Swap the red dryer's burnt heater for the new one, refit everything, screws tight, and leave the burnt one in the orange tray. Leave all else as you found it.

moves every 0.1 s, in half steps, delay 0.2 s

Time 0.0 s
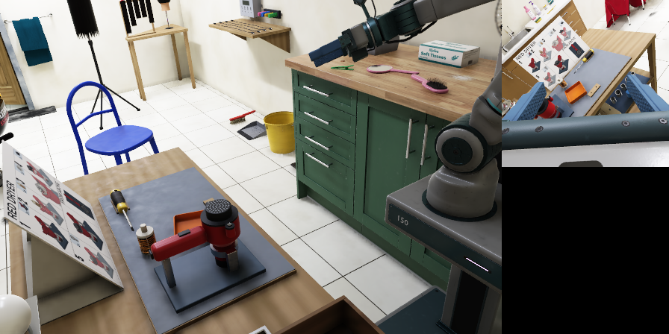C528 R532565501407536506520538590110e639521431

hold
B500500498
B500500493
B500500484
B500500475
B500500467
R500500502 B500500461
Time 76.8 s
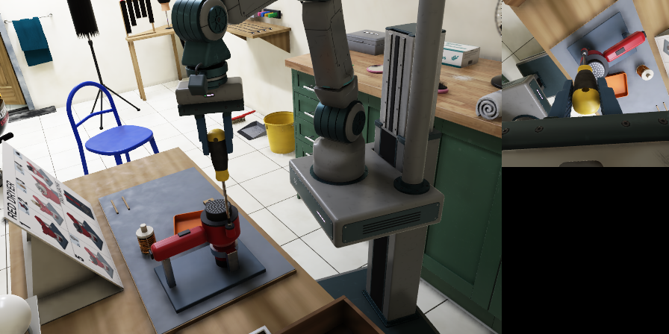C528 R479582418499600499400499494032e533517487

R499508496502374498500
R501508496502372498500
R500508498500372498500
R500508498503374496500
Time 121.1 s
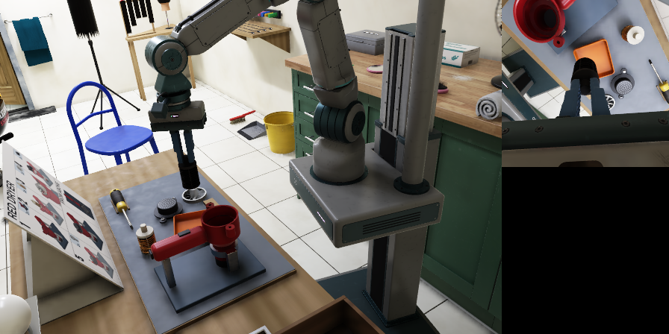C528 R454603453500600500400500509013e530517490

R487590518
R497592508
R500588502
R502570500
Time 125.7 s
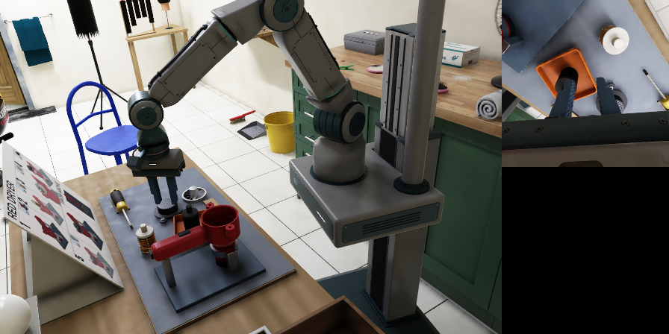C528 R436630452500600501401500515030e509529476

R462500477
R480500488
hold
hold
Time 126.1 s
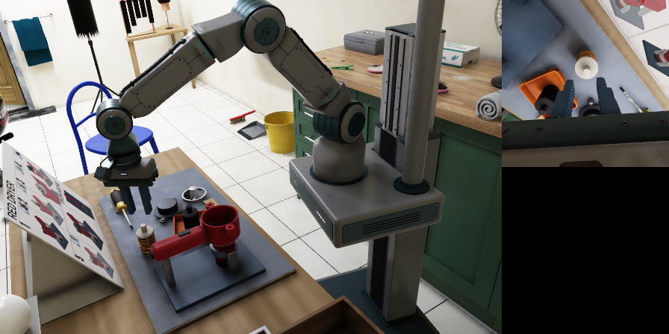C528 R424630445501600501401500514030e500537471

hold
R502514500
R506530501
R506544501
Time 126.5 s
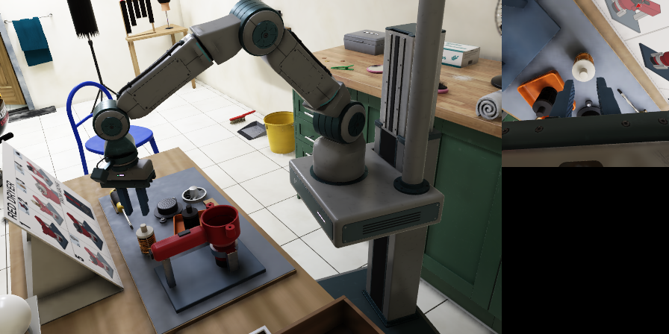C528 R423630444500600501401500514030e499537471

R502544500
R502538502
R500526500
R500514500
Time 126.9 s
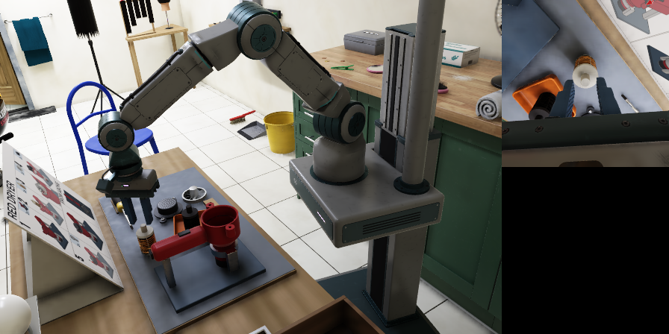C528 R424639444500600501401500514030e497540469

R500508500
hold
hold
R500498500500500500470
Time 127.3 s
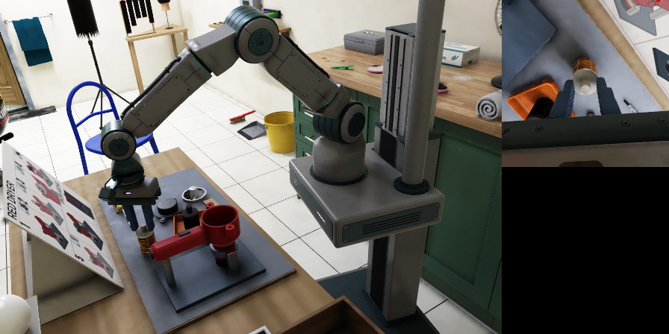C528 R424641444500600501401500514030e497541469

hold
hold
hold
hold
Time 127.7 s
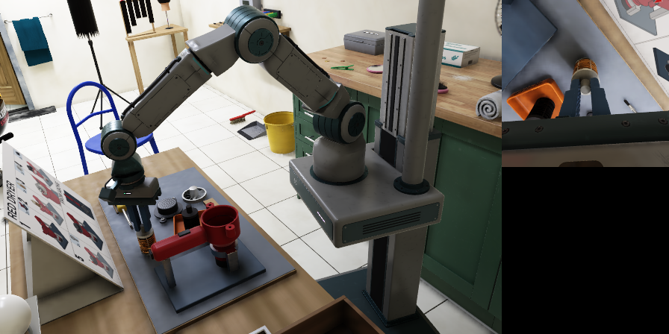C528 R424641444500600501401500514013e497541469

hold
R500474500
R500446500
R502422500
R504414499500498500500
R513410496
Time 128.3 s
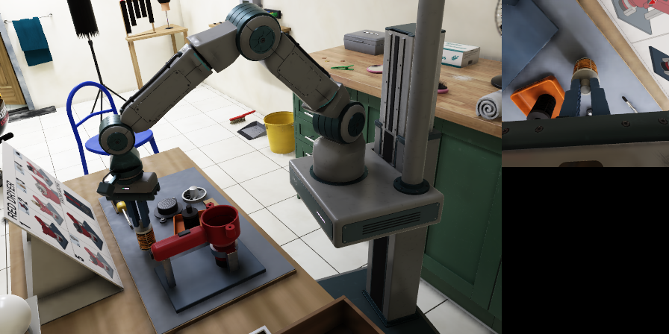C528 R424636444500600501401500514013e498539470

R524410492500494500500
R541416485500492500500
R557424480500488498500
R574440475500486498500
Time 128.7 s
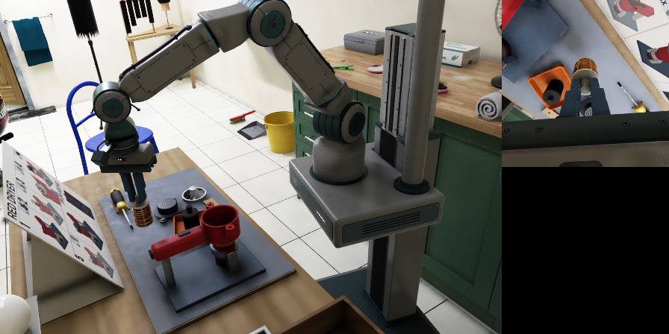C528 R427618444500600500401500512013e505533473

R587456471500484500500
R597470469500482500500
R602480466500480500500
R602488466500480498500
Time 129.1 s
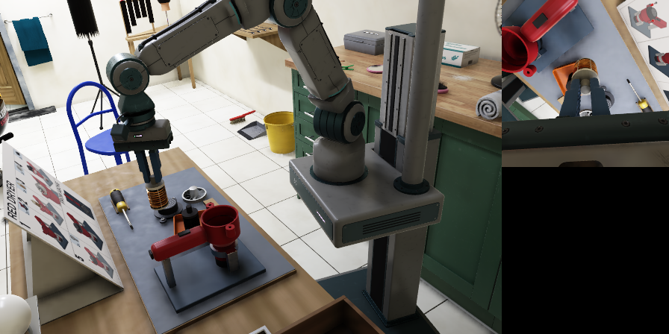C528 R441605439500600500400500503013e517525477

R600494466500480498500
R591508470500482500500
R578528476498484500500
R547554486
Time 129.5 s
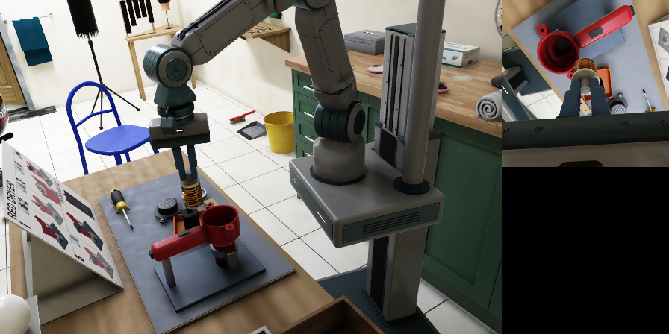C528 R464603431500600501401500487013e531519484

R517570495500496498500
R500566498
R498548500
R500524500
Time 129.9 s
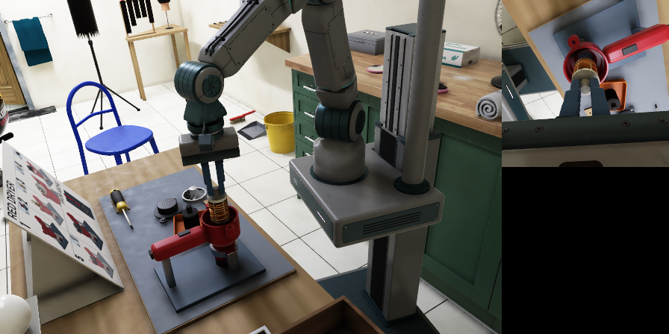C528 R473612428500600500402500481013e532519483

hold
hold
hold
R500502502
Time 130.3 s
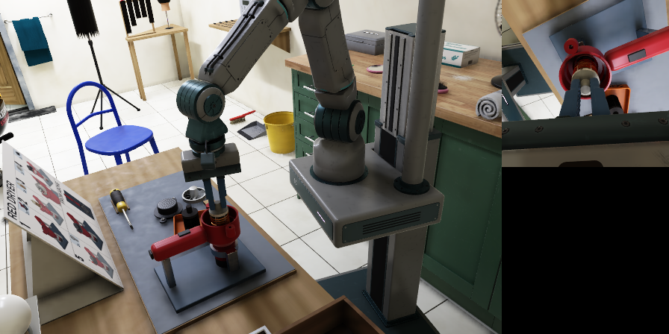C528 R473619428500600500402500481013e530520481

R500506502
R500510500
R500512500
R500512500
R500512500
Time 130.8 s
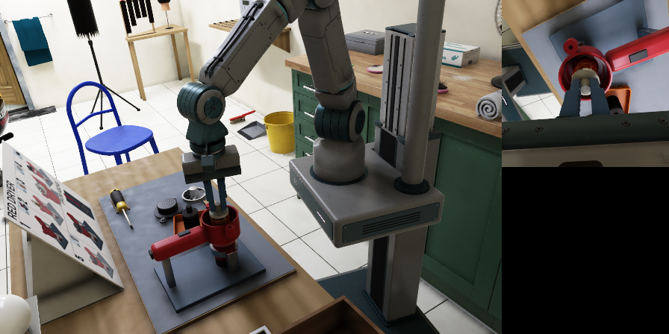C528 R473620428500600500402500481013e530520480

R500510500
R500510500
R500512502
R500512502
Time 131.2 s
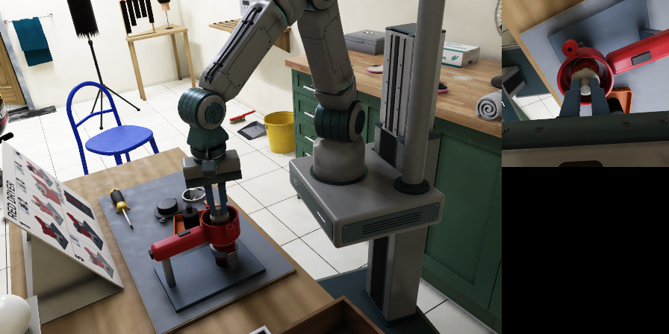C528 R473623428500600500402500481013e529521479

R500512500
R500512500
R500512500
R500510500
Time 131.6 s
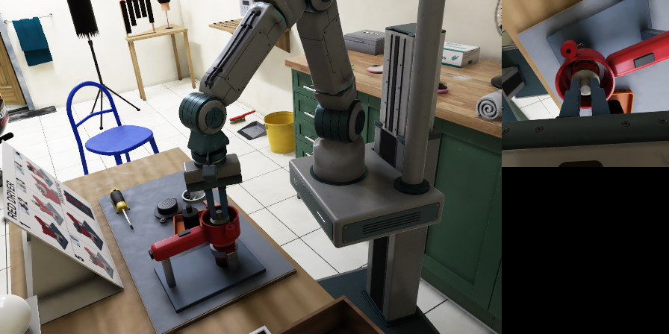C528 R473625428500600500402500481013e528521479

R500510500
R500510500
R500512500
R502512500
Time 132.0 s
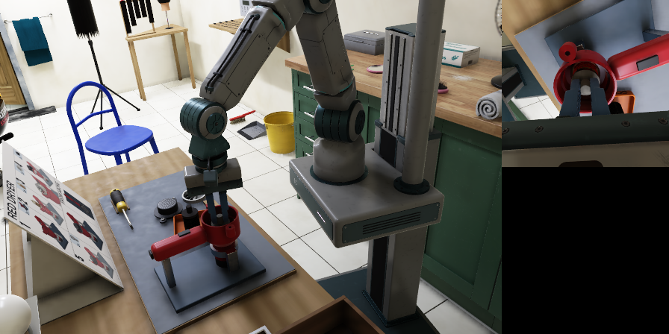C528 R473628428500600500402500481013e527522477

R502512500
R500512500
R500512502
R500512502
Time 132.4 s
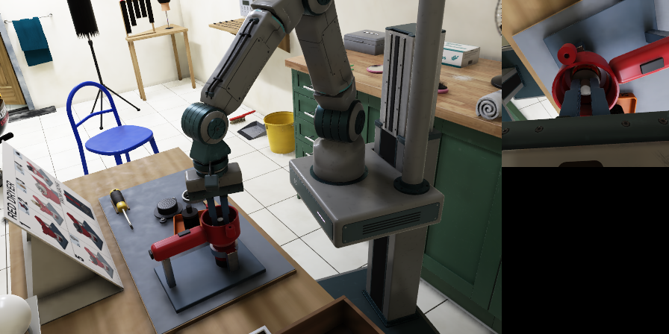C528 R473630428500600500402500481013e527522477

R500510500
R500510500
R500510500
R500512500
